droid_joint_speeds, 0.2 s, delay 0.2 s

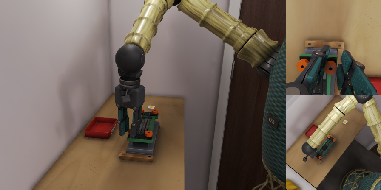R joints 128 30 52 117 -66 -62 5, 633 -64 987, 1 0 -100, 90 -43 1, 25. Torso joints 609. Camera 631 663 1364, -5 -94 -34, -100 5 1

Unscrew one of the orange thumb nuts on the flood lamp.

[-0.08, 0.06, 0.11, 0.05, -0.10, -0.09, -0.88, 0.81, 0.004]
